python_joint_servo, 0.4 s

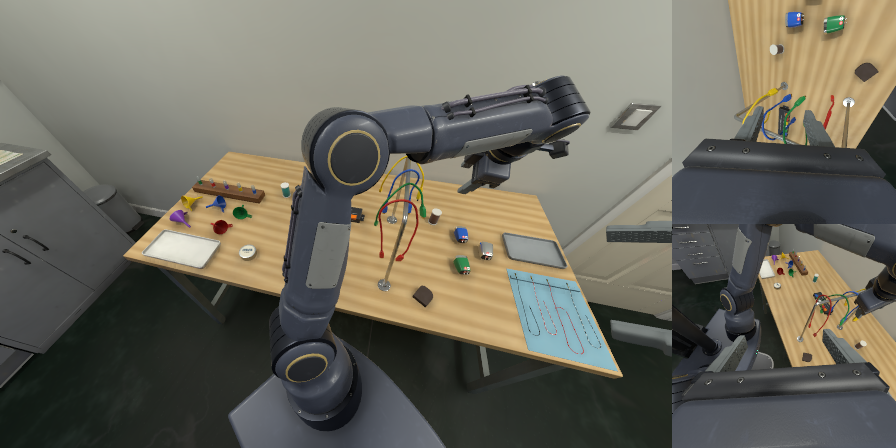R joints -24 3 -4 84 35 93 91, 329 -45 522, -18 79 -59, 94 32 14, 110. L joints -22 26 2 70 -47 84 151, 554 202 398, 31 36 -88, -74 -49 -46, 58. Torso joints 549. Camera 24 59 741, 43 50 -75, 76 -65 0
right.servo_j([-0.411, 0.046, -0.071, 1.460, 0.609, 1.618, 1.582])
right.gripper.move(0.110)
left.servo_j([-0.388, 0.460, 0.034, 1.221, -0.816, 1.469, 2.634])
left.gripper.move(0.058)
torso.move(0.549)

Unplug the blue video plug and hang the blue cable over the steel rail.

finish()
